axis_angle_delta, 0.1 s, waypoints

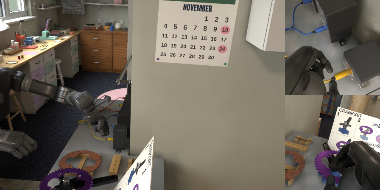R 425 -348 1021, 34 38 -86, 94 -13 31, 7, tips 17 31 106, 18 62 108, 6 44 74, -10 40 66, -22 39 60. L 631 14 894, 39 -33 -86, -5 -94 34, 7, tips 15 -32 106, 18 -63 108, 6 -45 63, -10 -43 56, -22 -42 51. Base. Camera 873 -1157 1578, -6 93 -36, 100 8 4

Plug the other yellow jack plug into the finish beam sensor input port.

right position: 0.0 0.0 0.0; rotation: -0.26 -0.26 -0.93 0.5; gripper: 0.7; thumb: 0.0 0.0 0.0; index: 0.0 0.0 0.0; middle: 0.0 0.0 0.0; ring: 0.0 0.0 0.0; little: 0.0 0.0 0.0
left position: -6.4 1.4 4.5; rotation: 0.00 -0.01 -1.00 10.2; gripper: 0.7; thumb: 0.2 0.0 0.0; index: 0.0 0.0 -0.1; middle: 0.0 0.1 0.9; ring: 0.0 0.4 0.6; little: 0.1 0.3 0.5
base: 0.0 0.0 0.0
